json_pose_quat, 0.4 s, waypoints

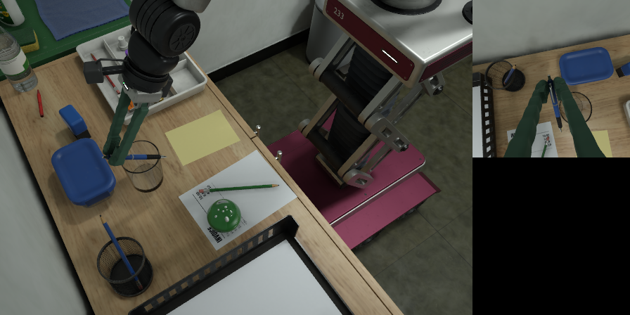R 745 33 198, 50 -2 -87, 0 -100 3, 8. Camera 785 486 799, -29 -46 -84, -84 54 0
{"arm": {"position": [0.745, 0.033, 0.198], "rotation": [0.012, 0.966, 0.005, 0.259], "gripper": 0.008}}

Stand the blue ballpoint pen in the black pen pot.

{"arm": {"position": [0.834, 0.142, 0.235], "rotation": [0.023, 0.882, 0.010, 0.470], "gripper": 0.000}}
